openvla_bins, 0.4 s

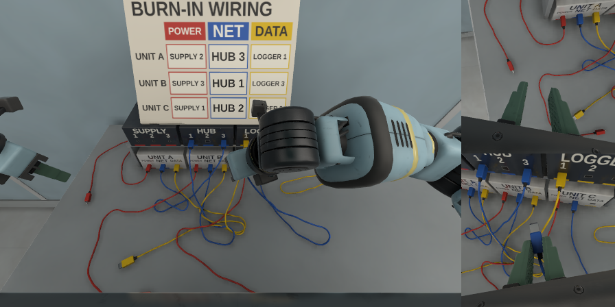R 33 32 443, -19 22 96, 93 -28 25, 14. L -383 44 422, 10 42 90, 94 26 -22, 30. Base. Head 0 48. Camera 546, 0 -67 -74

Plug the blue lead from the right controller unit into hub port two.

74 118 145 129 153 157 0 128 128 128 128 128 128 70 128 128 128 128 128
